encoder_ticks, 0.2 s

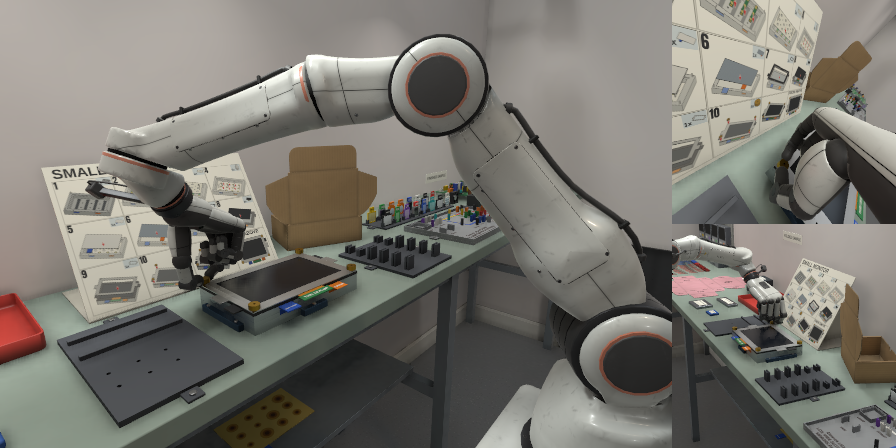R joints -30 31 75 -69 97 77, 680 185 42, 3 -4 -100, 39 -92 5, 4, tips 25 48 154, 26 83 157, 9 64 89, -14 60 80, -31 59 72. Torso joints 355. Base. Camera 11 531 339, 66 -70 -25, -73 -68 -2
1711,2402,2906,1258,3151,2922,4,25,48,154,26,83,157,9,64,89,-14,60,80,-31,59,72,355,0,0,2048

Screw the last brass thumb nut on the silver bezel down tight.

1715,2509,2739,1183,3396,2912,0,26,54,152,27,78,154,9,63,90,-15,61,79,-31,59,72,355,0,0,2048
